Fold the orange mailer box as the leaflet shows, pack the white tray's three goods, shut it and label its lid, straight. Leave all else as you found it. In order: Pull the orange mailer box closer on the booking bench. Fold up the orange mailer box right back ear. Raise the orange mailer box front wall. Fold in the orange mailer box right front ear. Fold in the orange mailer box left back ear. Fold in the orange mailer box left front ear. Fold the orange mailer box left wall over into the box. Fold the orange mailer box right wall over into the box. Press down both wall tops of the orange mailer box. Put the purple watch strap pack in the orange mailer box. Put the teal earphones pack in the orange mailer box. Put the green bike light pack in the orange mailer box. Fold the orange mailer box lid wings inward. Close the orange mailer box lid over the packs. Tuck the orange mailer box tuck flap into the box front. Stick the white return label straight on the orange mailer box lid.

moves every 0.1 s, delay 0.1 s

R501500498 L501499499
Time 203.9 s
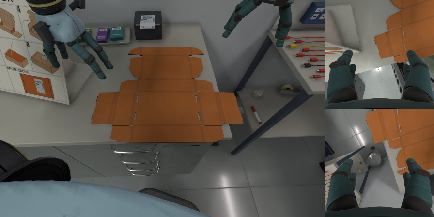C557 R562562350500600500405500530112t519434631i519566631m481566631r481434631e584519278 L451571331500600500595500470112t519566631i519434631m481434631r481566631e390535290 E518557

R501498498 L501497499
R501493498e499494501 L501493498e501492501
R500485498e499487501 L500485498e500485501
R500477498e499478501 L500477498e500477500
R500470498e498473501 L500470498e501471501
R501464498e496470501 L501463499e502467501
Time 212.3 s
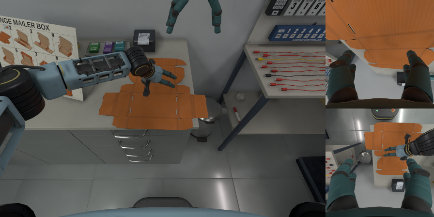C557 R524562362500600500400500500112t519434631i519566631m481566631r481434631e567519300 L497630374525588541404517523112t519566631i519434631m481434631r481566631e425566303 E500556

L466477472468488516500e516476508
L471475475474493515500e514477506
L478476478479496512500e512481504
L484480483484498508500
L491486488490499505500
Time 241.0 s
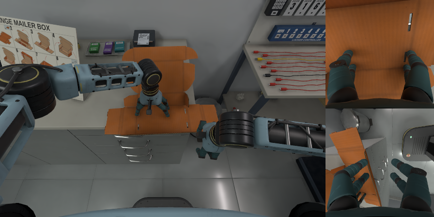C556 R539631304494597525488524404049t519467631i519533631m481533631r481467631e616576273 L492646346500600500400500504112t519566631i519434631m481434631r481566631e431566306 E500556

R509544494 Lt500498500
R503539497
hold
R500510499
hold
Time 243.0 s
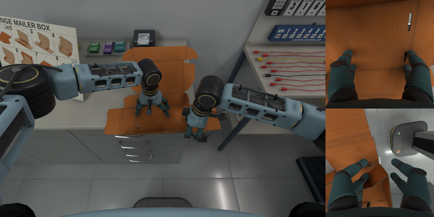C556 R528640321492600500488499401049t519467631i519533631m481533631r481467631e602581287 L492646346500600500400501505112t519566631i519434631m481434631r481566630e431566306 E500556

R481507484
Lm500500501r500498502
Rr500501500
hold
hold
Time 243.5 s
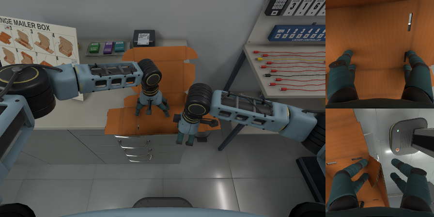C556 R522642317492600500487499401049t519467631i519533631m481533631r481465631e598583289 L492646346500600500400500505112t519566631i519434631m481433631r481566631e431566306 E500556

Rr500502500
hold
Lt500499501
Rr500502500
R501499502r500502500 Lm500501499
R511496510 Lt499499501i500504502
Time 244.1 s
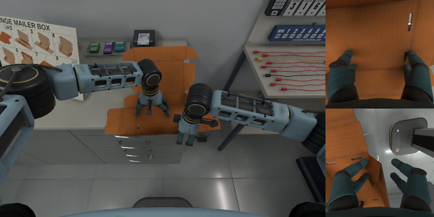C556 R522642317492600500488499401049t519467631i519533631m481533631r481466631e598584289 L492646346500600500400500505112t519566631i519434631m481434632r481566631e431566306 E500556

R524491517r500502500
R540487516501500500500
R548483509502500500500t500505500i500495500m500495500r500506500
R543470501t500508499i500489498m500488498r500511498
R531458498502501500500t500518496i500472492m500472492r500527492 L498504498t500493500i500508501m500508501r500493500
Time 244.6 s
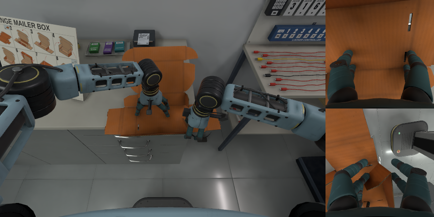C556 R532638321491600501488500401048t519468631i519532631m481533631r481469631e604580286 L492646346500600500400500505112t518566631i519434631m481434630r481566631e431566306 E500556

R515460503501507500500t500525491i500462483m500461483r500537483 L498488498t500487500i500513500m500514501r500487500
R503471510500515500500t500496502i500506502m500506502r500493502 L498470498t500488500i500512500r500488500
R495482515499521499500t500487504i500519506r500481506 L496455498t500489500i500512500m500513500r500488500
R492487516499524499500m500521507 L493449496500502500500t500489500i500510500m500511500r500489500e486474501
R492489517500525499500 L487459493500507499500t500489500i500511500m500512500r500489500
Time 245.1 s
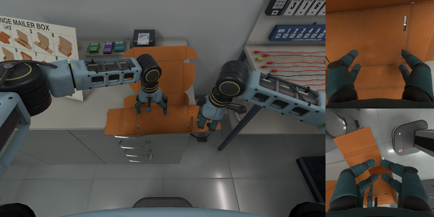C557 R539626323491600503476501403022t519478630i519516628m481517629r481483629e610574282 L491639345500600500400500505091t518553631i519446631m481447631r481554631e429563305 E500556

R492490517500525499500 L481472490499513498500t500489500i500511500m500512500r500489500
R491491518500525500500e486498514 L474484488498518498500t500489500i500511500m500512500r500489500
R490491517499525500500 L470491487498520498500t500490500i500511500m500510500r500489500
R488493515499525500500 L467495486498520498500t500496500i500504500m500505500r500496500
R487494513499525499500 L467496485498521497500t500497500i500505500m500503500r500495500
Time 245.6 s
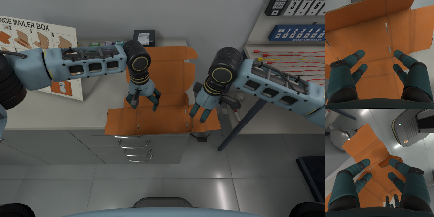C556 R536622330493600504445500416039t519472631i519528631m481528631r481472631e605574288 L484628342502600499402502521059t518536632i519461632m481464631r481538631e419556303 E500556

R485496511499525499500 L467497486498521497500t500494499i500508499m500508499r500492499
R483497509498525499500 L468498488498521497500t500483496i500524494m500524494r500476494
R482499507498525499500 L469500492498520497500t500495499i500507499m500507499r500493499
R481500505498525498500 L472502495497520497500t500505501i500495501m500494501r500505501
R481500505498525498500 L474504499497520497500i500489502
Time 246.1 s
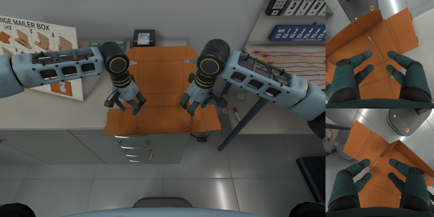C556 R531621335496600504420499440039t519472631i519528631m481528631r481472631e598575293 L472627337506600496412507548029t518523629i519478629m481480629r481522629e407556297 E500556

R481501505498525498500 L477505502497521497500
R481501505498524499500 L478507505497520496500
R480504504498524499500 L479508507496520496500m500498500e498503498
R474510503498525499500 L479509509496520496500e500501500
R469519503499524500500 L480508509496521496500e502503501
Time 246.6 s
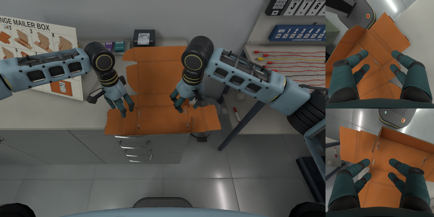C556 R523621337499600501405500469039t519472631i519528631m481528631r481472631e589576297 L462629338509599489429514569049t518533631i519468631m481468631r481533631e402558293 E500556

R470534502500520500500 L480508510497521496500
R475546501500514500500 L480508510497520496500
R484553500 L481509510497520496500
R491551499 L483511511497519497500
R497544499 L486516519498515498500
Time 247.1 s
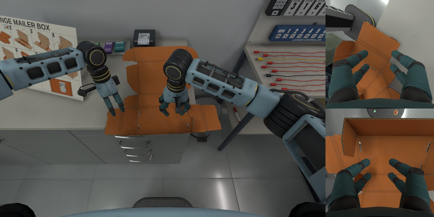C557 R513634338501600499400500494039t519472631i519528631m481528631r481472631e578582299 L455633342511598482452521585049t518533631i519467631m481467631r481533631e403559294 E500556

R500534498 L490521525499510499500
R501521499 L494518522
L497511513500503500500
Rm500501500
hold
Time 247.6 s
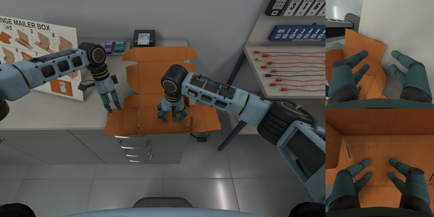C556 R512645339500600500400500495039t519472631i519528631m481527631r481472631e576586297 L450639350510597478465525590049t518533631i519467631m481467631r481533631e410563298 E500556

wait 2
Ri500501501m500502501
hold
L501500501
L502500502
Rm500503501
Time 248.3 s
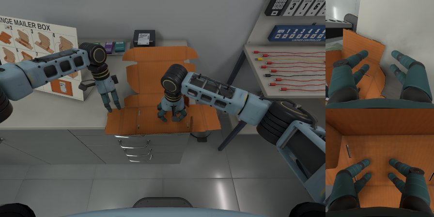C556 R512645339500600500400500495039t519472631i519528631m481527631r481472631e576586298 L450639351510597478465524591049t518533631i519467631m481467631r481533631e411564299 E500556

hold
Rt500501501i500502501 L501500501
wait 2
Rm500503501
L507503501
R501509499 L521509502
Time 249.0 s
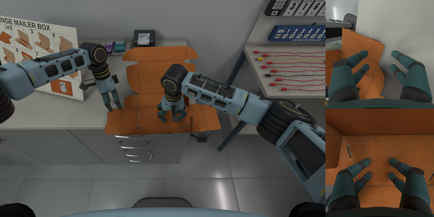C556 R512645339500600500400500495039t519472631i519528631m481528631r481472631e576586298 L450640352510597478465524591049t518533631i519467631m481467631r481533631e411564299 E500556

L532509499
L534501491e511499506
Rm500504501 L531489481
Rr500499501 L526480471501500500500
Rt500499500 L527478466504500500500
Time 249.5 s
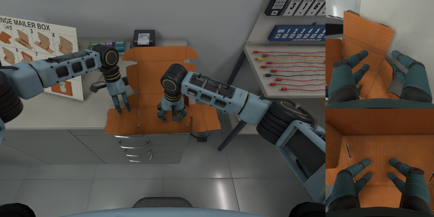C556 R512645339500600500400500495039t519472631i519528631m481528631r481472631e575586298 L461640349509597478465524591049t518533631i519467631m481467631r481533631e415564301 E500556

L535485467508500500500
L543493474511500500500
Ri500502501 L547502485510500500500r500498500
L546508498507500499500e525503512
L540513509504500499500r500497499
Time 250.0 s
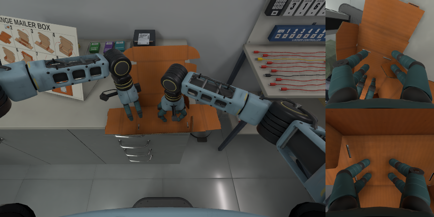C556 R512645339500600500400500495039t519472631i519528631m481527631r481472631e576586298 L476636339509599489465513593049t518533631i519467631m481467631r481535631e412561300 E500556

Rm500505501 L530513513
L518510510
hold
L503502503
Ri500502501
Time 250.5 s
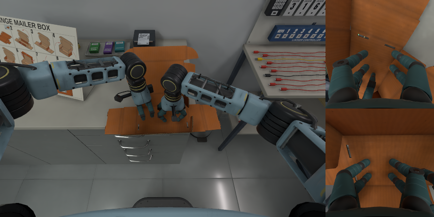C556 R512645339500600500400500495039t519472631i519528631m481528631r481472631e576586298 L485640342509599491465511593049t518533631i519467631m481467631r481531630e420563304 E500556

Lr500501501
Lr500502501
Rm500506501
Ri500503501
Lr500502500
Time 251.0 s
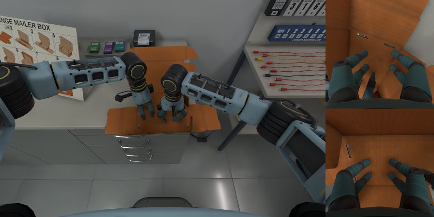C556 R512645339500600500400500495039t519472631i519528631m481528631r481472631e576586298 L485640343509599492465511593049t518533631i519467631m481467631r481532631e421563304 E500556

L494497497
Rr500498500 L481490489499500500500r500502500
L466484486497500500500r500502500
L451481492494500500500
Rm500505502 L443482494495501500500
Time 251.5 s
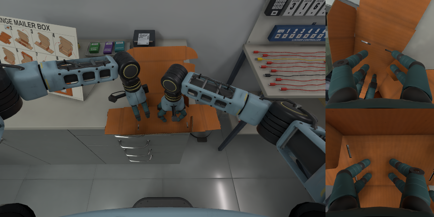C556 R512645339500600500400500495039t519472631i519528631m481528631r481472631e575586298 L479636340509599491465512593049t518533631i519467631m481467631r481533631e416562302 E500556

Rr500498501 L442485487502504500500r500500501e453486472
L444488476511507501500r500499500
Rr500498501 L447490466518509501500
L453495459520510501500
L463502453518509501500
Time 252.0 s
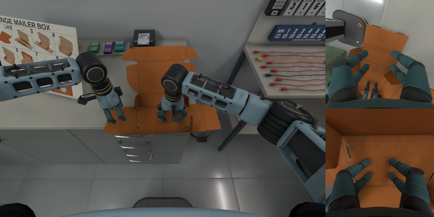C556 R512645339500600500400500495039t519472631i519528631m481528631r481472631e576586298 L457631333509600500471503596049t518533631i519467631m481467631r481533631e397557290 E500556

L477512447513506501500
L492523442
Rm500506501 L502531437503502500500
Rt501499501 L509536436
Rm500507501 L519532444
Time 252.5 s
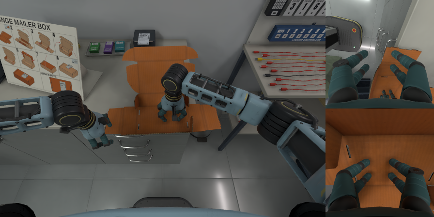C556 R512645340500600500400500495039t519472631i519528631m481527631r481472631e576586298 L450638312508599515478488597049t518533631i519467631m481467631r481533631e383558271 E500556

L537521464e516516524
L544508489
L536495514
Ri500504501 L522486533498500500500
Rt500499500 L515482543495500500500
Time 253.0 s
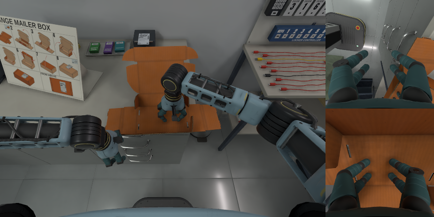C556 R512645339500600500400500495039t519472631i519528631m481528631r481472631e576586298 L462644303508599514478488597049t518533631i519467631m481467631r481533631e387563277 E500556

L518483546492500500500
Rm500507501 L529488542489500499500r500501500
L540493532489500499500
L547499518r500502500
L546504503
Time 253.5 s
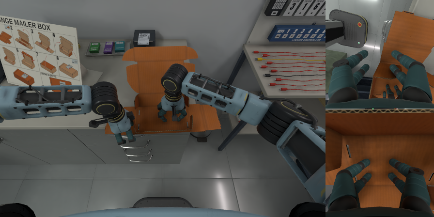C556 R512645339500600500400500495039t519472631i519528631m481528631r481472631e576586298 L471639318508600502478499598049t518533631i519467631m481467631r481532631e397562289 E500556

L541508491e531507521
L531508486
Rm500507501 L519506488
hold
hold
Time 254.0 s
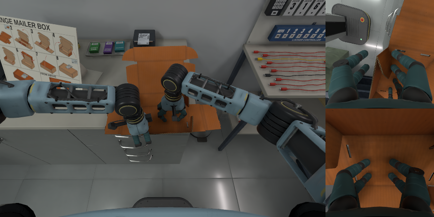C556 R512645339500600500400500495040t519472631i519528631m481528631r481472631e576586298 L484641316508600501478501598049t518533631i519467631m481467631r481534631e408565298 E500556

Lr500499500
hold
Rr500497501 Lr500498500
hold
Rt500498501
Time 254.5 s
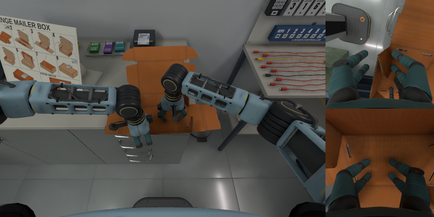C556 R512645339500600500400500495040t519472631i519528631m481528631r481472631e576586298 L485641315509600501478501598049t518533631i519467631m481467631r481534631e409565298 E500556

hold
Lr500498500
L500501500
hold
hold
hold
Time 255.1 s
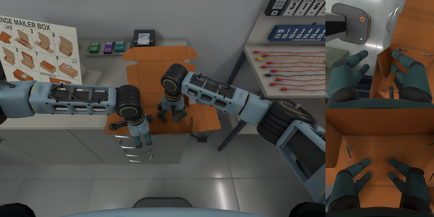C556 R512645339500600500400500495039t519472631i519528631m481528631r481472631e576586298 L485641315509600501478501598049t518533631i519467631m481467631r481533631e409565298 E500556

hold
L486496509
L472491515
L456487513501500500500
L448485504503499500500t500499500i500501500m500501500r500498500
L453488496505494500500t500495499i500508499m500508499r500492499
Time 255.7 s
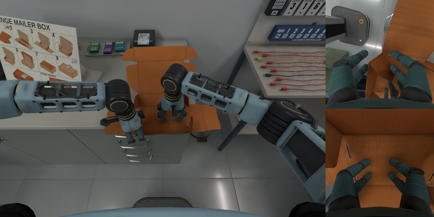C556 R512645339500600500400500495039t519472631i519528631m481528631r481472631e576586298 L476639318509600501478501598049t518533631i519467631m481467631r481532631e404563295 E500556

Rm500506501 L463492494508487499500t500489498i500516497m500517497r500484497
Rt500497501 L473497495509482499500t500484496i500523494m500524494r500477494
Rr500497500 L480499497510479499500t500503501i500496501m500496501r500505501
L483501498510477499500
L485501498511476498500
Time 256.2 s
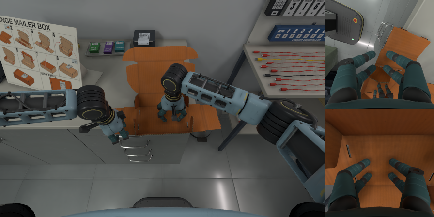C556 R512645339500600500400500495039t519472631i519528631m481528631r481472631e576586298 L463636317509599514460491591028t518524630i519480629m481480629r481520629e391561283 E500556

Ri500504501 L485502497511476498500r500507501
L485503496511476498500t500501500
L483506494510477496500
Rt499498500 L482508492510477495500
Rr500499500 L480511489509477493500
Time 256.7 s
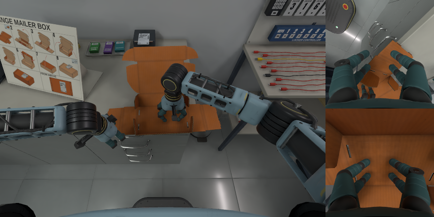C556 R512645339500600500400500495039t519472631i519528631m481528631r481470631e576586298 L456637316505595530433481571044t518531631i519470631m481470631r481530631e386562276 E500556

Rr500500501 L479513486509477492500
Ri500505501m500505501 L478515485509477492500
Rt500498501 L479515484509477491500
Rr500501501 L480516485509478491500
L482517486509478491500
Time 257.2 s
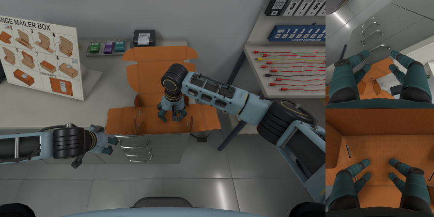C556 R512645340500600500400500495040t518472631i519528631m481529631r481470631e576586298 L448642311503590543412482545045t518531631i519470631m481470631r481530631e381564264 E500556

L485518488511479491500
Rr500502500 L489518492513480490500
Rt501498500 L493518496515481490500
L496519498515482490500e504514502
L497520500516483490500
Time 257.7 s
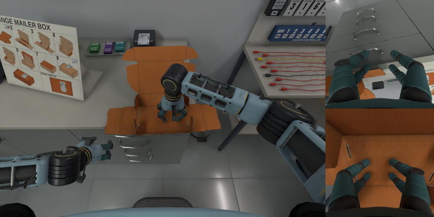C556 R512645340500600500400500495040t518472631i519528631m481529631r481471631e576586298 L443649308500582558402489516045t518531631i519470631m481470631r481530631e379566257 E500556

Rm500504501r500503500 L499520501516484490500
L499522502514487492500
L500521505511491494500
L499514513508495497500
Rt500499501 L499504521505498498500
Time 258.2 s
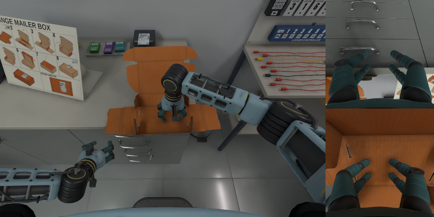C556 R512645340500600500400500495041t519471631i519528631m481529631r481471631e576586298 L442657309497570572400499496045t518531631i519470631m481470631r481530631e382574260 E500556

Rm500503501r500504500 L498487524503502497500
L497473522501506494500
Rt500499501 L499462517499511490500
Rr500504500 L503458512497514487500
L509458510495516484500
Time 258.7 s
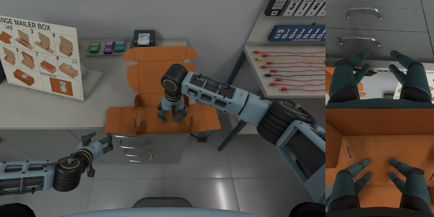C556 R512645340500600500400500495040t519472631i519528631m481529631r481472631e576586298 L441650317506568573400507502045t518531631i519470631m481470631r481530631e380570258 E500556

Rm500502501 L514460510492516483500
Rt499500500 L518464511489515483500
L521467513486513483500
L524470516483511484500
L527473519481509485500
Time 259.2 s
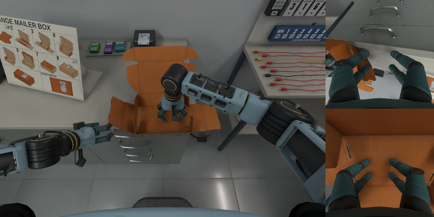C556 R512645340500600500400500495040t518471631i519528631m481529631r481473631e576586299 L447637320534573560406528519045t518531631i519470631m481470631r481530631e376558248 E500556

Rr500501500 L529476520479507486500
Ri500504502m500501501 L531479520478506487500m500499499
L533482520477505489500
Rt500501500 L534485520476503491500e514501547
Rr500501500 L534487521475502493500
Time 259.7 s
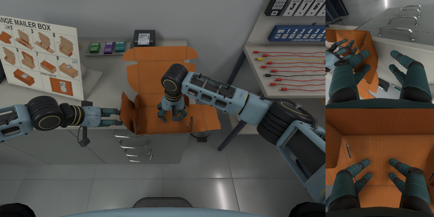C556 R512645340500600500400500495040t518471631i519528631m481528631r481473631e576586298 L458629327551579535414549515045t518531631i519470631m481470631r481530631e378558257 E500556

Ri500504501 L533489520476501495500
L527492515482501497500i500499500m500499501
L515495509488501498500
Rt501501500 L489501505490500498500i500498500
Ri500504501m500501500r500501500 L463508503488500496500
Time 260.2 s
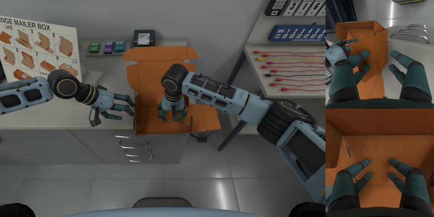C556 R512645339499600500400499495040t518471631i519528631m481529631r481473631e576586298 L468625332556582513417556503044t518531631i519471631m481470631r481530631e384559274 E500556

Rr500499500 L446517502489500496500
Rt500501500 L442521501492500497500t500495500i500505500m500505500r500495500
L451510501495500502500i500505500
L463492502497500507500t500494500m500505500r500495500
Rm500500501 L479469505498500512500t500494500i500505500m500505500r500495500
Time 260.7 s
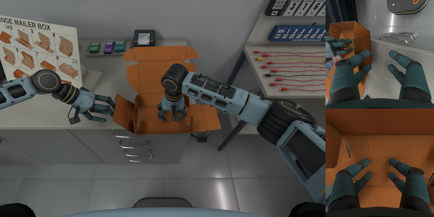C556 R512645339500600500400500495040t519471631i519528631m481528631r481472631e576586298 L449630333558581503419558496037t518527631i519473631m481473631r481527631e382560269 E500556

Rt500502501 L493454509498500516500i500505500m500505500r500495500e502480509
L512456516496501518500t500499500i500501500m500501500r500499500
L529467522492501519500t500494498i500508498m500509498r500491498
Rt500502500 L544482527489501519500t500499500i500502500m500502500r500498500
L552492531487501519500
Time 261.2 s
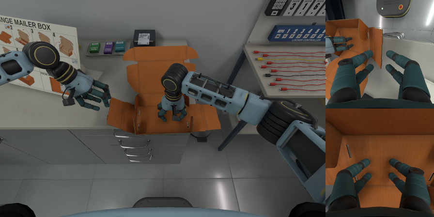C556 R512645340500600500400500495040t519471631i519528631m481528631r481472631e576586298 L450617338540592497408540494024t518520631i519480630m481480631r481520631e385554275 E500556

L554500535485502518500
Rt500503500 L550506537483503517500
L543511539483503514500
L537514539483503512500
Ri500504500 L528512530487502508500
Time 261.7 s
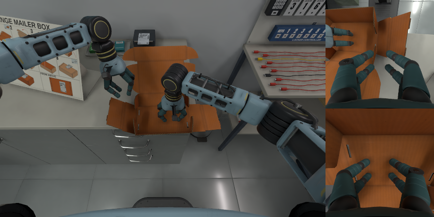C556 R512645339500600500400500495040t519472631i519528631m481529631r481472631e576586298 L467618351518595475402516491025t518521631i519479631m481480631r481520631e411554300 E500556

Rm500499500 L518508518492501505500
hold
hold
hold
Rm500498500
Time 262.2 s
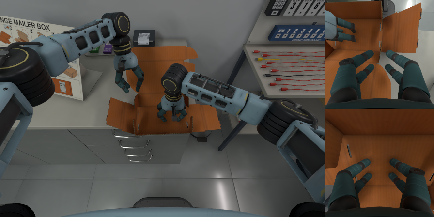C556 R512645339500600500400500495041t519472631i519529631m481529631r481472631e576586298 L473620357512593466401510492025t518521631i519479631m481479631r481520631e434557308 E500556

hold
Rm500498500 L500510497
Rt499502500i500502501m500497500 L500524493499500500500
L501535489
L503538488e499515497
Ri500502501m500497501r500499501 L504534488
